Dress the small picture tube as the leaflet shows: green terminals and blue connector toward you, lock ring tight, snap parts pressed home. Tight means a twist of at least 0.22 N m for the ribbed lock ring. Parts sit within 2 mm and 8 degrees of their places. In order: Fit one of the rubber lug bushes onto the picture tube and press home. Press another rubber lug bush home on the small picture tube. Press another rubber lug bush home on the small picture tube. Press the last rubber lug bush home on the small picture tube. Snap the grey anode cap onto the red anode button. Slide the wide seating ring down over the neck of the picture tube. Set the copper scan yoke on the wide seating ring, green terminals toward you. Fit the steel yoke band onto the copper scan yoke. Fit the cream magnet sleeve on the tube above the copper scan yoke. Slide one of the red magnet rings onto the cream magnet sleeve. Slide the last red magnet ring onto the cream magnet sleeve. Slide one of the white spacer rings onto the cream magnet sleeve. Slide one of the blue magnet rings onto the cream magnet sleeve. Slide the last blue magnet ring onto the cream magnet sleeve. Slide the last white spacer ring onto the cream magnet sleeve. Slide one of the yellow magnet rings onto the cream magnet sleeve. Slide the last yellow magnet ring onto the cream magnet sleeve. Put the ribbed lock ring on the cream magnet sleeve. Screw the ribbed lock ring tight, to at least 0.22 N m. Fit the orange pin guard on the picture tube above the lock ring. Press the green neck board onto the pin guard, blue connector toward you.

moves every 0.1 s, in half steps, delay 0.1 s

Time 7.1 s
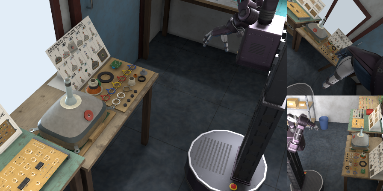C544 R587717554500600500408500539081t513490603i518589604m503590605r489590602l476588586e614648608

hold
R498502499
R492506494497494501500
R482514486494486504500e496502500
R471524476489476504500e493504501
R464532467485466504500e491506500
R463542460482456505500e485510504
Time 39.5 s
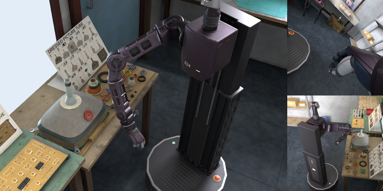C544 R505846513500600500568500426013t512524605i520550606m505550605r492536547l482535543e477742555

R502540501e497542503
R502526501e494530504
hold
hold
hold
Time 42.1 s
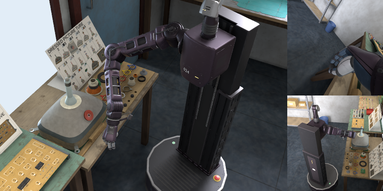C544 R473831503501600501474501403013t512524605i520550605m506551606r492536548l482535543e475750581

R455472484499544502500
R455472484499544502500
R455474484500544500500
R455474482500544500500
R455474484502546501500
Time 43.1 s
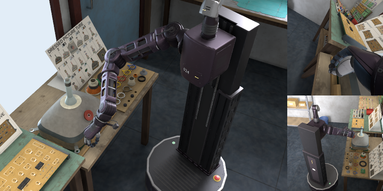C544 R450819496501600500416501446013t512524605i520550605m506551606r492536548l482535543e476752573

R452480485500544500500
R452484485500544500500
R453488483502542501500t502512496m500495497
R459496484501536503500e506492442
R466506487501530503500t502513496m500494498r499501499e506488446
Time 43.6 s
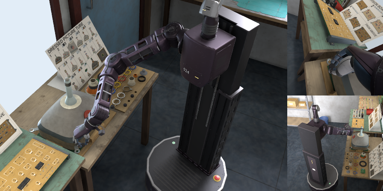C544 R438815492502600500402502479013t512524605i520550605m506551606r492536548l482535543e477751561

R475516491499522502500t502515496i499493498m499494498
R485522495t502513496i499494498
R495518498500504500500t502512497m499495498
hold
hold
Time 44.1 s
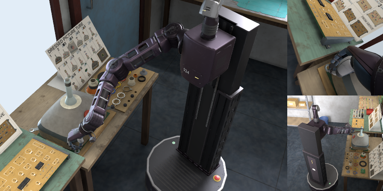C544 R432819490501600500400501495013t512525605i520550606m505550606r491536547l482535543e479751552

R502500501t501511497
R502500501
R503504499501500503500
R503510497503500508500
R503516497505500509500
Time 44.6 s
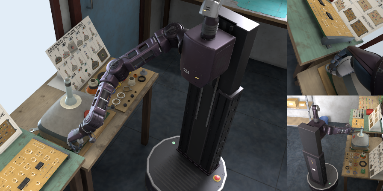C544 R432820490500600500400500495013t512525605i520550606m505550606r491536547l482535543e479751551

R503516499
R503510499501500503500
R502508501
hold
hold
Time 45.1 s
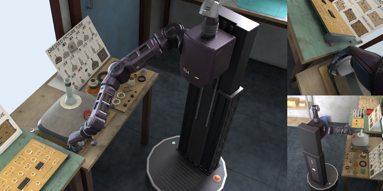C544 R432823490497600502400497495013t512525605i520550606m505550606r491536547l482535543e481753549

R503500499
hold
hold
Rt500508498i499495498m500496498
Rt500503500i500498500m500499500
Rt500499500i500501500m500501500
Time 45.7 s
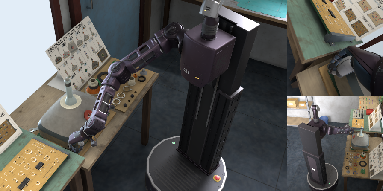C544 R432823490497600502400497495013t512524605i520550605m505551606r491536547l482535543e481753549

Rt500497500i500503500m500503500
Rt501495500i500505500m500505500
Rt501492499i500511499m500510499r500498502l500500501
Rt501496500i500509500m500508500r500499502l501498503
Ri500505500m500504500r500498506l501498505
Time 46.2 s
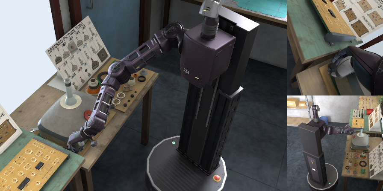C544 R432823490497600502400497495024t512519605i520555606m505556606r491536547l482535543e481753549

Rt500501500r500499503l500499502
Rl500500501
Rr500500502l500500501
Rl501499502
Rl501499502
Rr500500502l500500501
R502496501l500500501
R502488501
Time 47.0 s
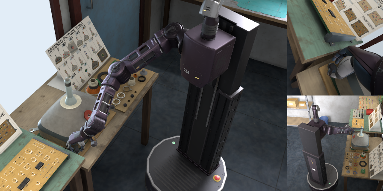C544 R432823490497600502400497495030t512518605i520560606m505560606r491534554l482532549e481753549

R503482499r500500501
R504480500
R508482501
R515484500498500499500e487484510
R522490501497500497500e487484510
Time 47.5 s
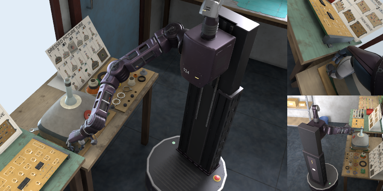C544 R432820490497600502400497495030t512518605i520560606m505560606r491534555l482532550e480752550

R525496502e491488511
R525502502498500495500e494494508
R518506499
R509510500
R504514500
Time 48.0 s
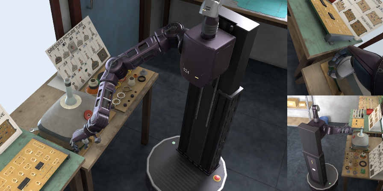C544 R437820490500600500400500495030t512518605i520560606m505560606r491534555l482532550e478749552

R503516499
R503518499
R504522500
R504524500i500501500
R504526500m501502501
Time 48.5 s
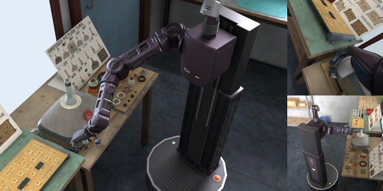C544 R437821490498600499400498495029t512518605i520559605m505559605r491534555l482532550e479750551

R504526500
R506522501m501503501
R506514501
R506502501i500502501m501503502
R504494500m501503502
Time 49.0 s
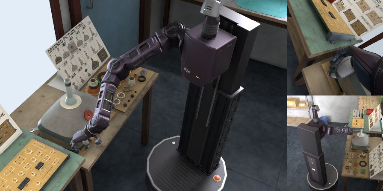C544 R437821490498600499400498495029t512518605i520560605m505559604r491534555l482532550e479750551

R503486499
R503486499
Ri500499500m500499500
Rm499498499
hold
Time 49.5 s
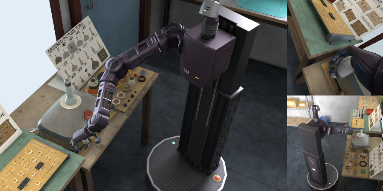C544 R437820490500600500400500495031t512518605i520561605m506562606r491534555l482532550e478749552

R502498501
R502490501
R502480501
R504462500499498502500
R510448498497496501500e478462519
R523436493492488503500e473450527
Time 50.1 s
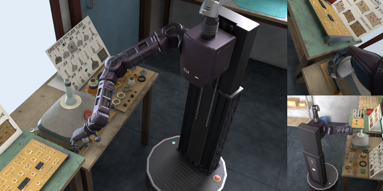C544 R437815490499600499400499494030t512518605i520560605m505560605r491534555l482532550e475745555

R544434489488480503500e471446535
R566436485481472503500e475456546
R581444481479468502500
R591452477478466501500
R595460474478466499500
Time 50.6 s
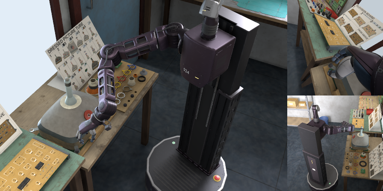C544 R448802487498599488402495478030t512518605i520560605m505560605r491534555l482532550e471737562

R597464473477466497500
R594470476477466497500
R587474477479470497500
R577480479482474496500
R561484481488480497500
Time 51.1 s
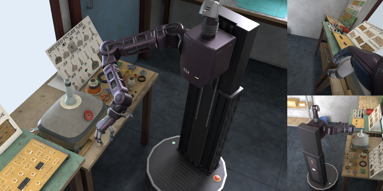C544 R470793481505596471412490454030t512518605i520560605m505560605r491534555l482532550e470737568

R548488486
R533492490496496498500
hold
hold
hold
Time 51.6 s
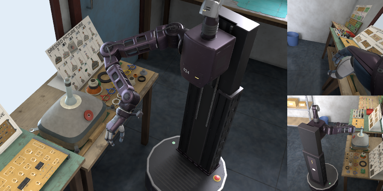C544 R480791478509593466416489447030t512518605i520560605m505560605r491534555l482532550e470738567

hold
R504500500
R508502501502500496500
R514504504502500490500
R519508506504500482500
R526510510502502475500
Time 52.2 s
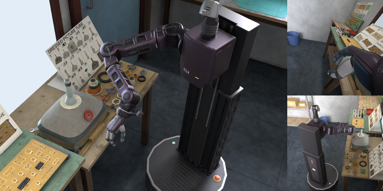C544 R481791478513593466415493447030t512518605i520560605m505560605r491534555l482532550e470738567

R532512512503502469500e497490507
R540510513504504462500
R545508516506506457500
R554504517505508450500
R558498517505510445500e497494516
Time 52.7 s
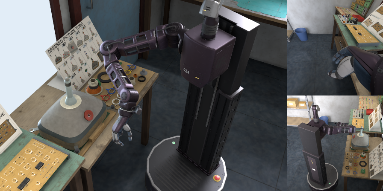C544 R492794482542585468416524451030t512518605i520560605m505560605r491534555l482532550e470738570

R563490517503512438500e497492516
R566482514503514434500e495486515
R567470512504518427500e496488518
R562458508503522425500e497490521
R559446504503528418500e498492523
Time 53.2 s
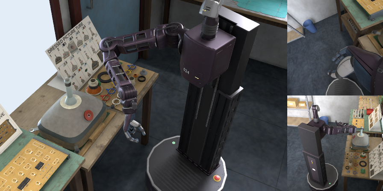C544 R507789485574557463433563461030t512518605i520560605m505560605r491534555l482532550e469736573

R550438500504532417500e498492523
R539428496506536413500e498490525
R525420489505542410500e499494526
R510416483506548408500e499492526
R492416479507550409500e499490526
